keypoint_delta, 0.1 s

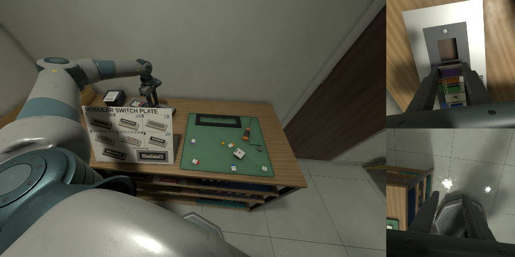R 602 427 10, 0 100 0, -12 0 -99, 44. L -259 583 687, 0 100 0, -35 0 -94, 45. Base. Head 27 50. Camera 668, 0 77 64, 100 0 0

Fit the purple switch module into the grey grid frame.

R500500500 L500505500504500509497500491 B500500500
